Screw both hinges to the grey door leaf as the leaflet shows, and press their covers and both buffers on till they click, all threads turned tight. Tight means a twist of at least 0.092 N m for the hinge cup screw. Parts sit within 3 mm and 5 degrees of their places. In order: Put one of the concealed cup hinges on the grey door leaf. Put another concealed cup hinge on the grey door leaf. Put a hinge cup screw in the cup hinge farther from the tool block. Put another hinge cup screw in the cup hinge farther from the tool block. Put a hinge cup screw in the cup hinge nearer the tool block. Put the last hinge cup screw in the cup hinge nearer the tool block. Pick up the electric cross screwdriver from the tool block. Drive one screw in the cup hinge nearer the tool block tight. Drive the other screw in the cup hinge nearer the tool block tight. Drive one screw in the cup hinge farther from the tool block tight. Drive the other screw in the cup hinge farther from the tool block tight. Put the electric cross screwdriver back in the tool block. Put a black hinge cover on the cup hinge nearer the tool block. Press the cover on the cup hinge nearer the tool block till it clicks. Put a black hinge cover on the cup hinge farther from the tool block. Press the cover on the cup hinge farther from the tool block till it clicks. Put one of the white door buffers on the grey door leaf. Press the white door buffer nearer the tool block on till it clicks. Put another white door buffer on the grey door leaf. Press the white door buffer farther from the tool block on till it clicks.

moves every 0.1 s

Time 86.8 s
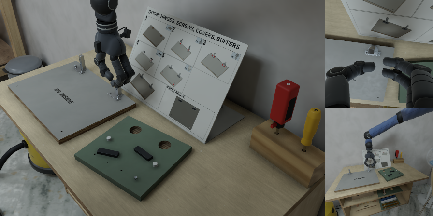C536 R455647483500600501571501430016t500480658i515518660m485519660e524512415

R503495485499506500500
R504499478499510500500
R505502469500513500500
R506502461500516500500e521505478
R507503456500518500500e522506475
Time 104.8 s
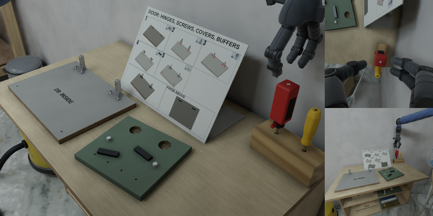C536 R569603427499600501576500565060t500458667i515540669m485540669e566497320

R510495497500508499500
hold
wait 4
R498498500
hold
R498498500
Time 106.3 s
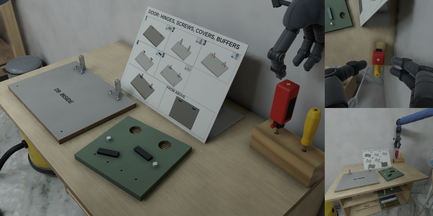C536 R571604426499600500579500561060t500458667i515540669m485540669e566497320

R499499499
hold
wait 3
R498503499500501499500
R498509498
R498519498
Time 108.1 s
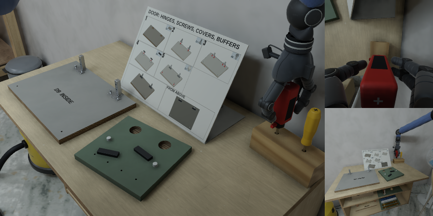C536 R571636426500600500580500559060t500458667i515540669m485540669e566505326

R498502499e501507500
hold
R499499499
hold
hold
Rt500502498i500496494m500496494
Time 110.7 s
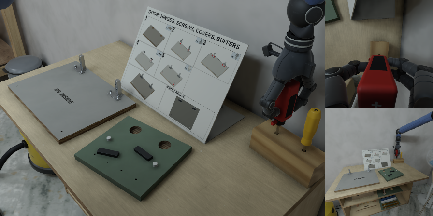C536 R571633426501600501580499559036t500469658i515527660m485528660e566506324

R498466500
R498461500
R498462500e499488499
R498465500
R498471499499498500500
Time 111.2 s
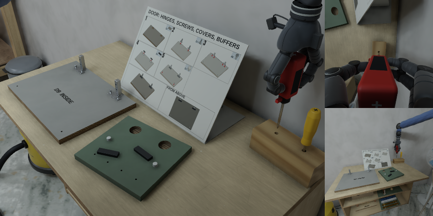C536 R571615426501600501580499560036t500469658i515527660m485528660e566501321

R495482498499494500500
R491492497500490500500
R487496497500485500500
R485497496499482500500
R484498497499481500500
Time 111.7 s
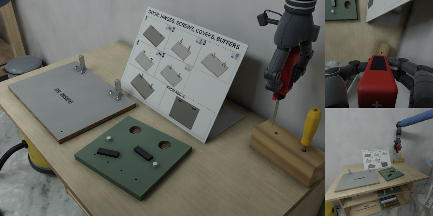C536 R566613424501600500564499577036t500469658i515527660m485528660e566500319

R483498496500481500500
R484498496500481500500e500498499
R484498495500481501500
R484498496500481501500
R484499495500480500500
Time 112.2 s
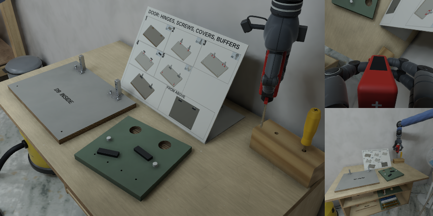C536 R558613422500600501533499594036t500469658i515527660m485528660e566500317

R484498496500480500500
R484498496499481500500
R484498496499481500500
R484498497500481500500e500498499
R485498498500481501500e500498500
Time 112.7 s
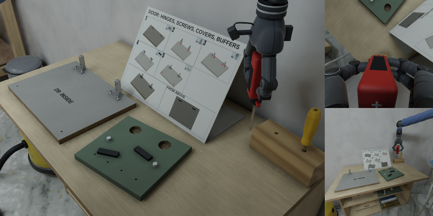C536 R551614420501600501498499600036t500469658i515527660m485528660e566500317

R485498499500481501500e500499502
R485498500500481500500e500500503
R485498501500481500500e500499504
R485498502500480500500e500499505
R486498503500480500500e499498509
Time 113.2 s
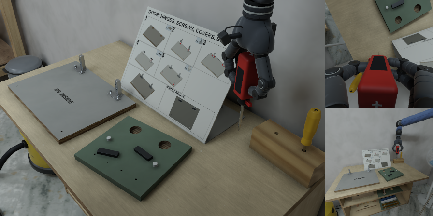C536 R544614421500600501462500593036t500469658i515527660m485528660e566499319

R486498504500481500500
R486497505500481500500
R486498506500481500500
R486498508500481500500
R487498509500481500500
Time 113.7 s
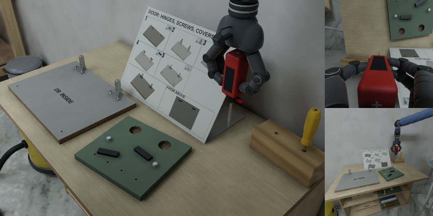C536 R537614424500600500433500574036t500469658i515527660m485528660e566497324

R487498509500481500500e499496512
R487498508500480500500e498495514
R487498508500480500500e498497514
R487498508500481500500e499499511
R487498509500481500500e499498511
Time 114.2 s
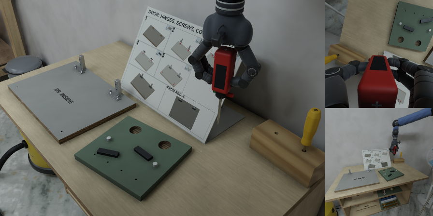C536 R531615429500600500411500545036t500469658i515527660m485528660e565495331

R487498509500481500500e498496513
R487498508500481500500e498496512
R486498509500481500500
R486498509500480500500
R487498509500480500500
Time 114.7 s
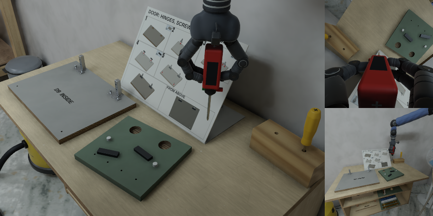C536 R525615434500600500401500511036t500469658i515527660m485528660e563493339

R487498508501481500500
R487498508501481500500
R487498508500481500500e497496513
R487497509500481500500e496495515
R487497510500481500500e496497515
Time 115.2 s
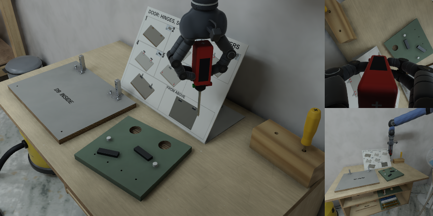C536 R519615439500600501403500476036t500469658i515527660m485528660e561491346

R487498509500481500500e496497514
R487499508500480500500
R487498508500480500500
R487498508500481500500
R487498509500481500500
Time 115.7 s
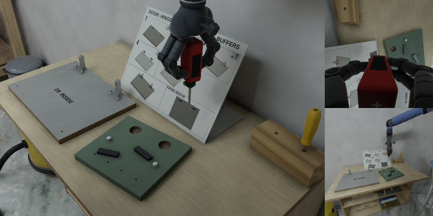C536 R512616443500600500418500443036t500469658i515527660m485528660e559489354

R487498509501481500500
R486498509501481500500e495496513
R487498508500481500500
R487498509500480500500
R487498509500480500500
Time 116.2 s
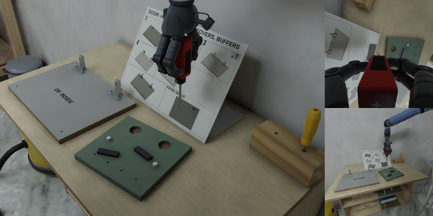C536 R506616448500600501443500418036t500469658i515527660m485528660e556487361

R487498508500481500500
R488498508500482500500
R492498505500489500500
R496497501
R498497499501500500500
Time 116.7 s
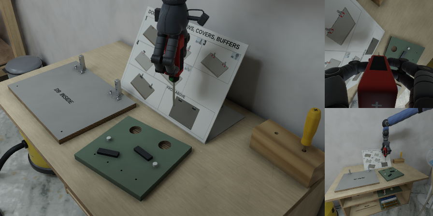C536 R502617451500600500461500408036t500469658i515527660m485528660e554486366

hold
hold
R494498503500492500500
R489498508500484500500
R486498510500480500500
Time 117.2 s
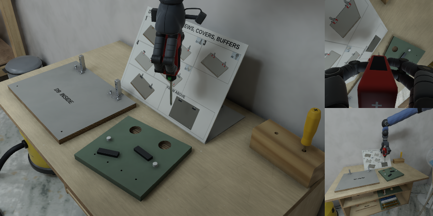C536 R500617453499600501475501403036t500469658i515527660m485528660e553486368

R486498509500480500500
R487498508500481500500
R487498508500481500500
R487498508500481500500
R487498509501481500500
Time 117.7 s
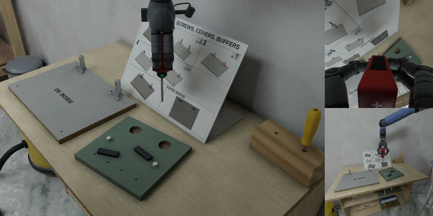C536 R494617458499600500510500401036t500469658i515527660m485528660e550485376

R487498509501481500500e491496513
R487498508500480500500
R487497509500480500500
R487497509500481500500
R487499509500481500500
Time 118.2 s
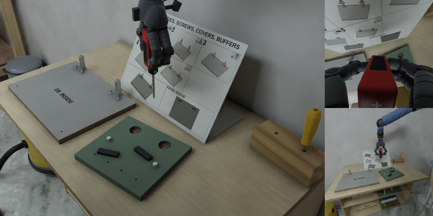C536 R487617463499600500545500411036t500469658i515527660m485528660e545482383

R487499508501481500500
R487498508501481500500
R487498508500481500500e490496514
R487498509500481500500e489495515
R487498509500480500500
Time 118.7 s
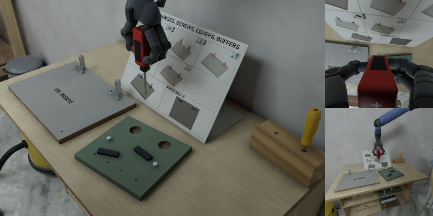C536 R481618467499600500573501432036t500469658i515527660m485528660e540480390

R487498509501480500500e493502511
R487498509501481500500e498513508
R487498508500481500500e497514510
R488499508500481500500
R486498509500481500500
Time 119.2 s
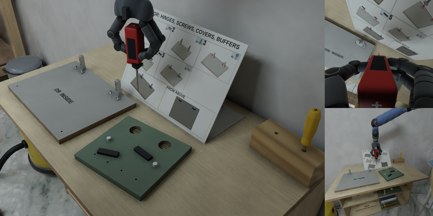C536 R475618472499600500592501462036t500469658i515527660m485527660e536482396

R486498508500481500500
R486498509500481500500
R488498509501481500500
R487498509501480500500
R487498508500480500500
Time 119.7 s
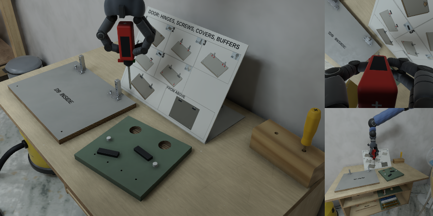C536 R469619477499600500600501497036t500469658i515527660m485527660e531481402

R487498508500481500500e486495514
R487498509500481500500
R487498509500481500500
R487498509500481500500
R487498508501481500500
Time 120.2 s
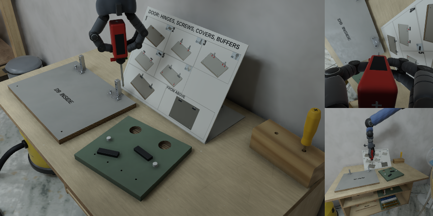C536 R462619482499600499595501532036t500469658i515527660m485527660e523478409

R487498508501481500500
R488498508500482500500
R489499508500483500500
R491506506500488500500
R494513503500492500500
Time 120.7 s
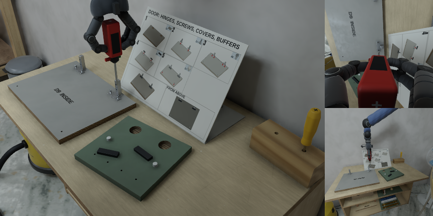C536 R457621486499600499582501557036t500469658i515527660m485527660e517477414

R497515500
R498511500
R499506499
R498502499
hold
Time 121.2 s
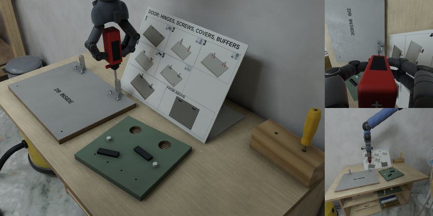C536 R457627486499600499581502559036t500469658i515527660m485527660e517481416

hold
hold
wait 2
R499501499500499500500
R500505498
R499507498
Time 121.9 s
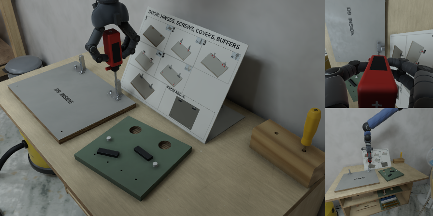C536 R457629486499600499580502560036t500469658i515527660m485527660e517482417

R499505499
R498504499
R498503499
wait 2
R499499499
hold
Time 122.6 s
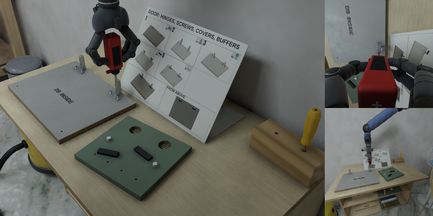C536 R457631486499600499580502560036t500469658i515527660m485528660e517484417

hold
R499500499
R499501499
R498502499e497502503
R498503499
hold
R499503499
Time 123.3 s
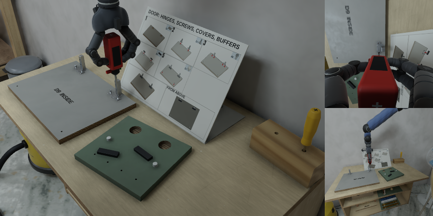C536 R457631486499600499580501560036t500469658i515527660m485527660e516483418

hold
R499503499
R499503498
R499503498
hold
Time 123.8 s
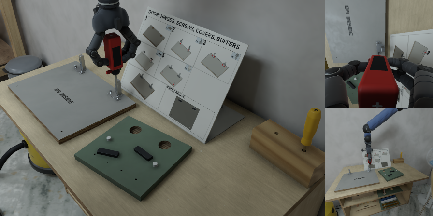C536 R457632486499600499580501560036t500469658i515527660m485528660e516483418

hold
R499503499
hold
R499503498
hold
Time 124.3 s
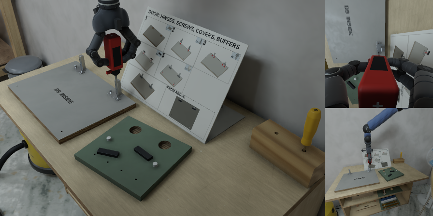C536 R457632486499600499580501560036t500469658i515527660m485528660e516484418

hold
hold
R498503499
hold
hold
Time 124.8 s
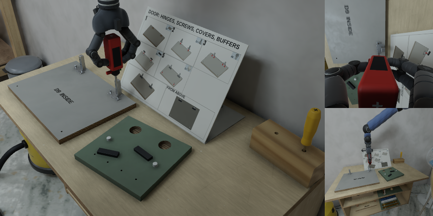C536 R457632486499600499580501560036t500469658i515527660m485527659e516484418

R499503498
hold
hold
hold
hold
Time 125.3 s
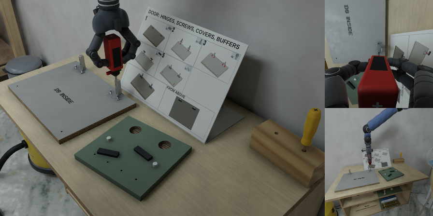C536 R457633486499600499580501560036t500469658i515527660m485527659e516484418

R499503498
hold
hold
hold
R499503499
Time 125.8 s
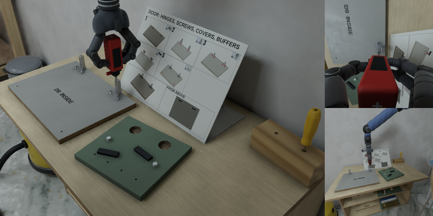C536 R457633486499600499580501560036t500469658i515527660m485527660e516484418

hold
hold
hold
hold
hold
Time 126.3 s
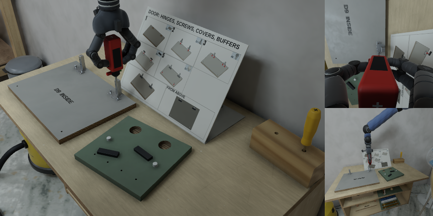C536 R457633486499600499580501560036t500469658i515527660m485527660e516484418

hold
R499503498
hold
hold
hold
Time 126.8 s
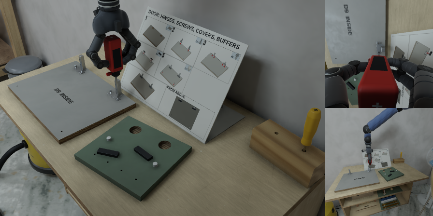C536 R457633486499600499580501560036t500469658i515527660m485527659e516484418

hold
R499502499
hold
hold
hold
